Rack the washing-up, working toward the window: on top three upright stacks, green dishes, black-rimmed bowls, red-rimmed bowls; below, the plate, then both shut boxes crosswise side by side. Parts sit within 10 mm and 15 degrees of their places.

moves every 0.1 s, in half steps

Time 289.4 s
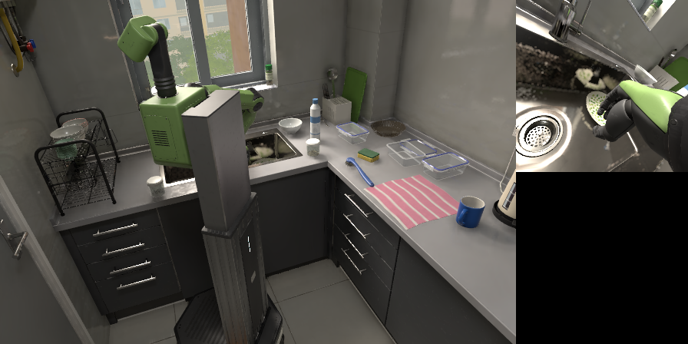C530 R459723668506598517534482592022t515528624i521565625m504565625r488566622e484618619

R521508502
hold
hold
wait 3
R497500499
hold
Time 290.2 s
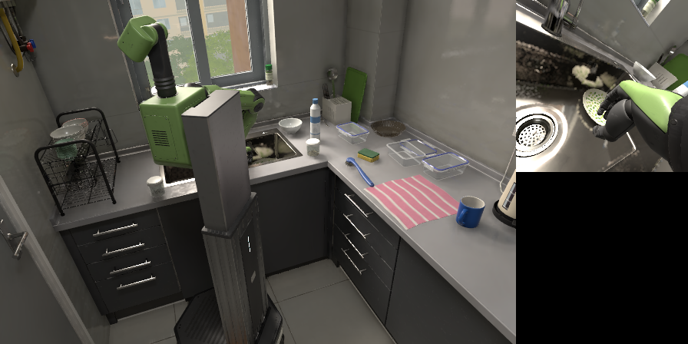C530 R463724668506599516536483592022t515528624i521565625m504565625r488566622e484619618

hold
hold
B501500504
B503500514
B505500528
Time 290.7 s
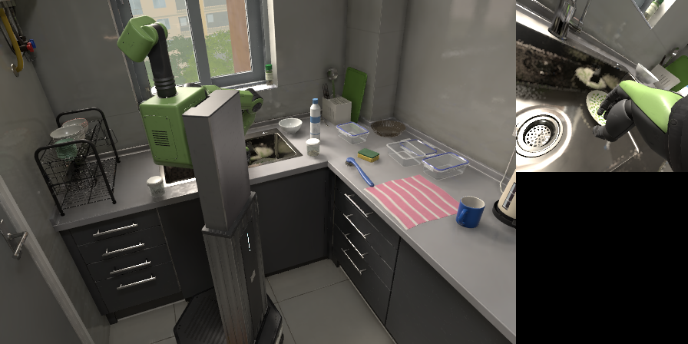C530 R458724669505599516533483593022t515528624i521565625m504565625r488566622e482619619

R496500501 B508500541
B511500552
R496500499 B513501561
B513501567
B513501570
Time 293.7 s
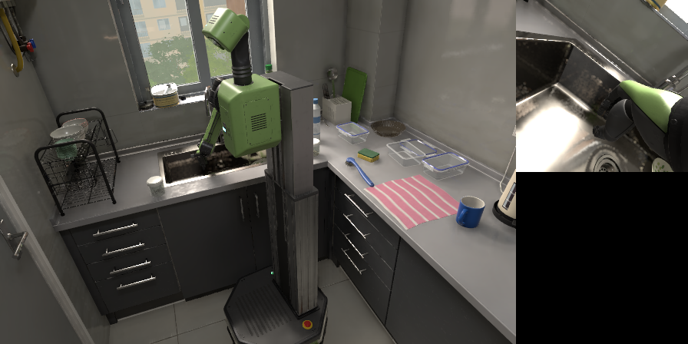C530 R403724667493599515460483590022t515528624i521565625m504565625r488566622e453619647

B501498482
B501498468
R504498502 B500498454
R505498502 B499498442
R504500502500502500500 B500498433
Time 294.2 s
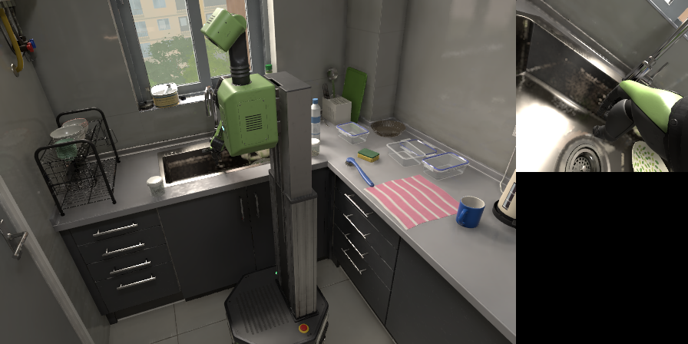C530 R424724680496599516475483595022t515528624i521565625m504565625r488566622e468618652

R502500501 B500498428
B500498428
B499498431
R500498500500500500500 B499498437
B499498446
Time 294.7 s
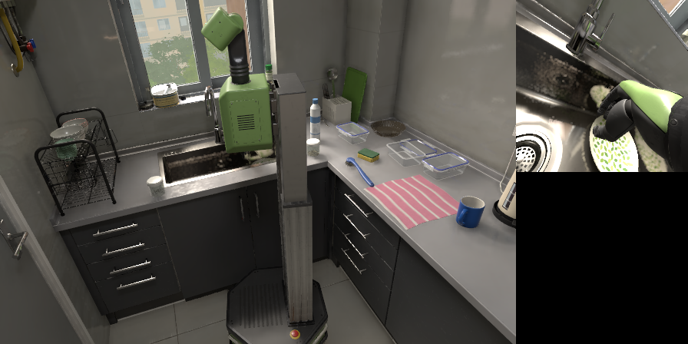C530 R463724693500598517500483598022t515528624i521565625m504565625r488566622e498619654

R498500498 B500498458
R496500498 B499498472
B499498488
R496500498
R498500498
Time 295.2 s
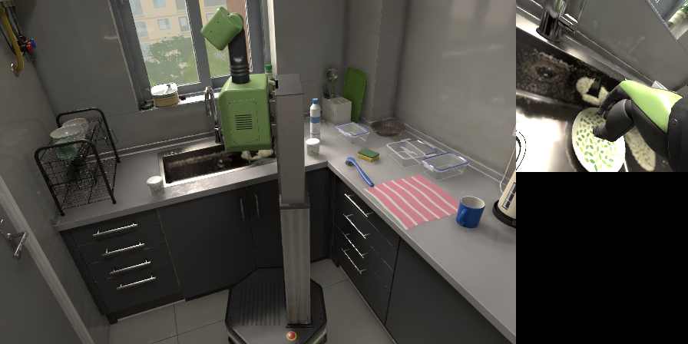C530 R473724694501598517507483598022t515528624i521565625m504565625r488566622e509619653

hold
hold
B500500500 E498500
E485501
E460503
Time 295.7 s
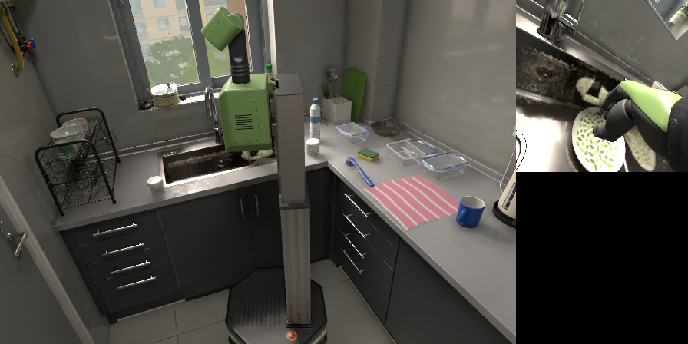C530 R474724694501598517507483598022t515528624i521565625m504565625r488566622e509619653

E426505
E394507
E370508
E358509
E359508
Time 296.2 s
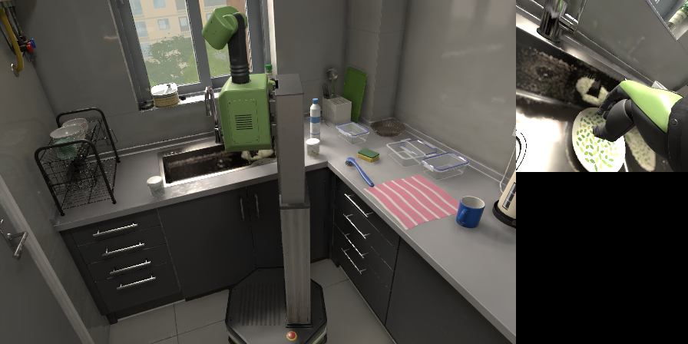C530 R473724694501598517507483598022t515528624i521565625m504565625r488566622e509619653

E373508
E399506
E434504
hold
hold
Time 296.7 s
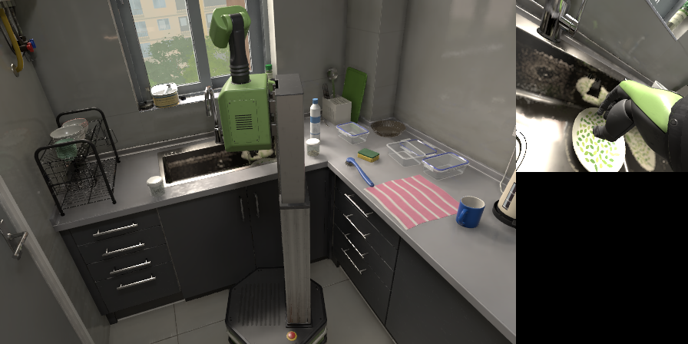C530 R473724694501598517507483598022t515528624i521565625m504565625r488566622e509619653

hold
hold
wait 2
R498508495502506501500t500499500i500502500m500502500r500502500
R496520486502512501500
R492536480502520501500i500501500
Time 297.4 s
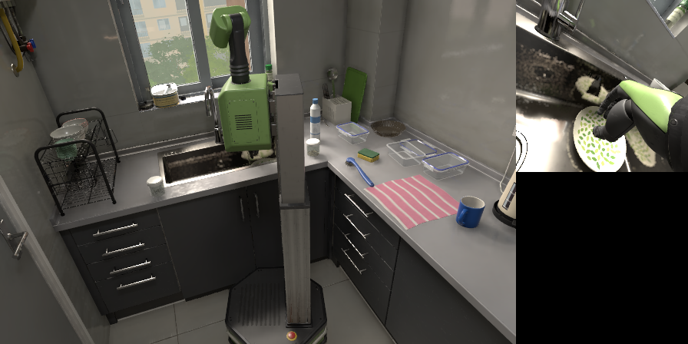C530 R473727693502598518511482598024t515527624i521567625m504566625r488567622e511623650

R491546475502526501500
R490554472500532500500
R493556474498534499500
R500556479498532499500
R503552486498530499500
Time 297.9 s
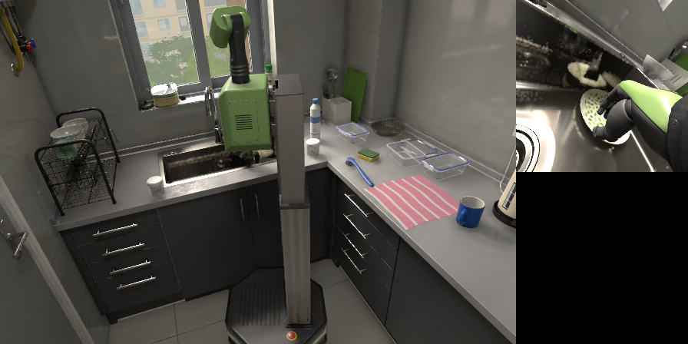C530 R472741686507598517538482591025t515527624i521567625m504567625r488567622e509646637

R505542494500524500500
R507528499500516500500
R506514501
hold
hold
